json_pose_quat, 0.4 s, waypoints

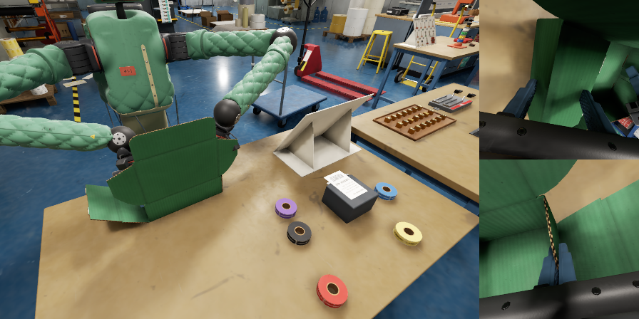R 799 -152 33, 61 1 -79, 2 -100 0, 2. L 763 77 69, 1 -45 -90, 2 -90 45, 65. Base. Camera 1384 -137 611, -68 39 -62, 49 87 1
{"right": {"position": [0.799, -0.152, 0.033], "rotation": [0.002, -0.946, -0.009, -0.324], "gripper": 0.002}, "left": {"position": [0.763, 0.077, 0.069], "rotation": [0.229, 0.973, 0.010, 0.001], "gripper": 0.065}, "base": [0.000, 0.000, 0.000]}

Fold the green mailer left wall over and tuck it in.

{"right": {"position": [0.798, -0.151, 0.029], "rotation": [0.002, -0.945, -0.011, -0.326], "gripper": 0.000}, "left": {"position": [0.775, 0.078, 0.040], "rotation": [0.076, 0.997, 0.006, 0.002], "gripper": 0.044}}
